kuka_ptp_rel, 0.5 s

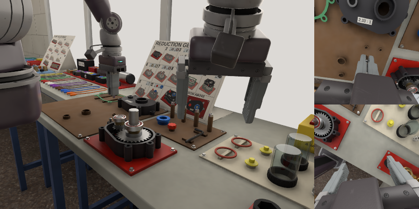R joints 55 11 26 105 26 42 -116, 309 -430 1057, 23 19 -95, 65 -76 0, 94. L joints -23 24 30 95 0 31 23, 419 39 977, 1 0 -100, 1 -100 0, 6. Torso joints 780. Base. Camera 13 -607 1168, 66 69 -30, 73 -69 3

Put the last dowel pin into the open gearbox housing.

R: PTP_REL {A1 -0.05, A2 0.10, A3 -0.03, A4 -0.09, A5 -0.03, A6 0.02, A7 0.08}
L: PTP_REL {A1 -10.92, A2 -3.16, A3 -4.61, A4 -1.74, A5 -0.06, A6 9.55, A7 10.96}
L: GRIP(0.0)
